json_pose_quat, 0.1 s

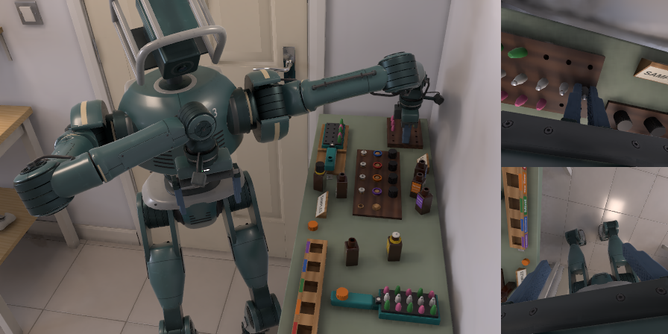R 288 20 242, 0 0 -100, 0 -100 0, 110. L -60 683 31, -1 1 -100, 91 -42 -1, 10. Base. Camera 1098 -28 952, -78 14 -61, 23 97 -7
{"right": {"position": [0.288, 0.020, 0.242], "rotation": [0.000, -1.000, 0.000, 0.000], "gripper": 0.110}, "left": {"position": [-0.060, 0.683, 0.031], "rotation": [0.007, -0.843, -0.538, 0.000], "gripper": 0.010}, "base": [0.000, 0.000, 0.000]}

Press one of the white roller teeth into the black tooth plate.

{"left": {"position": [-0.060, 0.683, 0.032], "gripper": 0.006}}
